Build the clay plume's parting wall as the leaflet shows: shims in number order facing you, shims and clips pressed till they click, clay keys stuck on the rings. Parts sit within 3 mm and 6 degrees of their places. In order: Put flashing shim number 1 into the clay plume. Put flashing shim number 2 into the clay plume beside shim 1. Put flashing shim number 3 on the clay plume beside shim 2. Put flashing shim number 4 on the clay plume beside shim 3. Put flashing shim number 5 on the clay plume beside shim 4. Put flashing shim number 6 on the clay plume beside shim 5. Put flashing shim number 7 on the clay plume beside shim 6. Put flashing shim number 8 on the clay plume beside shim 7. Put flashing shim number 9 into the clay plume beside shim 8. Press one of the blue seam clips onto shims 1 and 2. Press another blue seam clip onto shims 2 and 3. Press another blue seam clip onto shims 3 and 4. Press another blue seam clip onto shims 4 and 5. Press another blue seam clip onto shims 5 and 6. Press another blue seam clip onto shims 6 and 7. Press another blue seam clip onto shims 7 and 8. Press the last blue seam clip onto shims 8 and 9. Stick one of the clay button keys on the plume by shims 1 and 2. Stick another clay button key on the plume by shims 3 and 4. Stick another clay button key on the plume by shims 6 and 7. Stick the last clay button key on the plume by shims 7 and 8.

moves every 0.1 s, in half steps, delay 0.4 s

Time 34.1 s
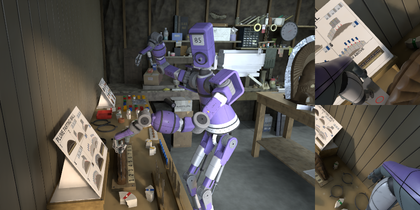C516 R475542681500600499410499457096t515488623i521606624m504606625r487607622e511554733 L452636520489599495599511501000t516458624i525448624m506450624r490457556e554601532

Lt500501500i500499500m500499500
L497498499t500501500i501499500m500499500
L497480499t500501499i500498499m500498499
L500456500502498499500t500501500i500497500m499497500
L508432497t500507499i500491500m499490500r500501503
L523422495502496499500t499510500i499491501m500489501r500502506
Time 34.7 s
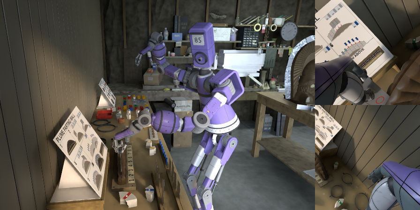C516 R475542682500600499410499457096t515488623i521606624m504606625r487607622e511554733 L452636520489599494599511501000t516461625i525446625m506449625r490457556e553601532

L547428491502496499500t499507500r500503507
L571446488502496499500m501496500r500501505
R502500499 L587476484503496498500r500500504
L596500483503496498500
L596520483503496498500
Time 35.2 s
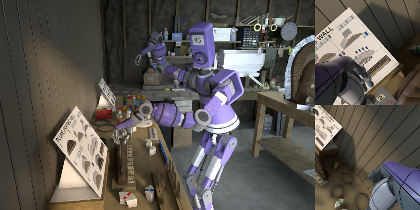C516 R475542682500600499410499457096t515488623i521606624m504606625r487607622e511554733 L455620519489599495599511503018t515470624i525437625m505438625r490459561e554596529

L595528481
L596534483503496498500e602506474
L595536484503496498500
L595538484503496498500
L592538483503496498500
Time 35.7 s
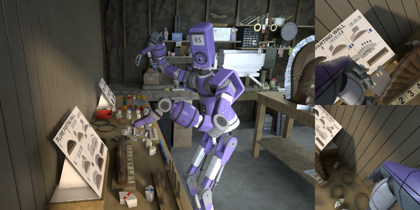C516 R475542681500600499410499457096t515488623i521606624m504606625r487607622e511554733 L479618515490599496599510508021t515471624i524436625m506436625r490459566e574600519

L589542483503496498500
L585546483
L568548487502498499500
L551548491502496499500
L530542495
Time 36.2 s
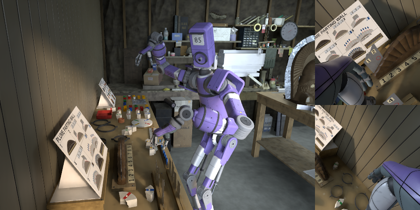C516 R475542681500600499410499457096t515488623i521606624m504606625r487607622e511554733 L505627510491600497599509512021t515471624i524436625m506436625r490459566e603599514

L515534497502498499500
L505518497
L502506499
hold
hold
